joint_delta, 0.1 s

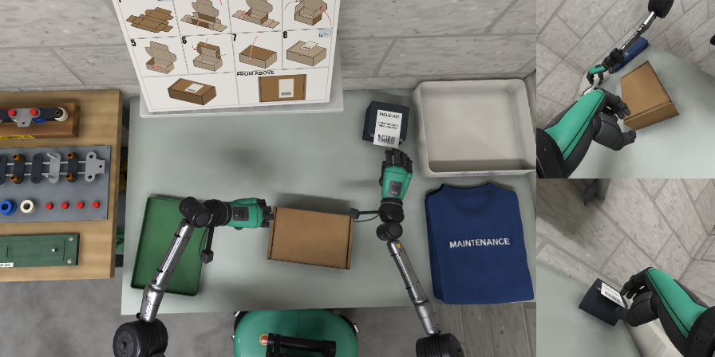R joints 46 19 -43 67 -45 -31 84, 752 -152 102, 76 -4 -65, 65 -4 76, 24, tips 15 27 125, 21 66 125, 4 67 125, -13 67 122, -27 69 110. L joints 54 51 -37 88 101 -81 -56, 514 211 155, 2 -14 -99, -16 98 -14, 30, tips 15 -24 124, 21 -69 126, 4 -70 125, -12 -70 121, -27 -72 109. Torso joints 272. Base. Camera 427 163 1211, 20 2 -98, 12 -99 0

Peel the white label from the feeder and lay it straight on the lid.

R531449513384396541588499t500500500i500499500m500499500r500500500l500500500 L500501500501500500500499t500499500i500501500m500499500r500500500l500500500 B500500500
